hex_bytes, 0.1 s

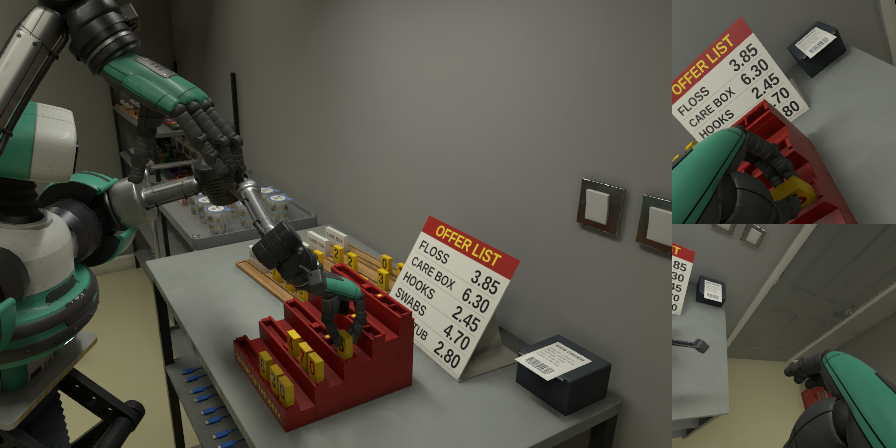R -174 161 621, 0 100 0, 99 0 -11, 96, tips 15 -12 123, 21 106 124, 4 106 125, -13 107 122, -28 104 102. L 7 522 864, 3 100 1, -88 3 -48, 9, tips 15 -35 124, 24 -59 125, 6 -59 125, -10 -42 56, -22 -42 51. Base. Camera 660, 0 34 94, 100 1 0

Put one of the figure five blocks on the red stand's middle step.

800800800800800800000800800800800800800800800800800800800800800800800800800800800800FFF80183A8158008008008008008008067ED7F8800800800800800800
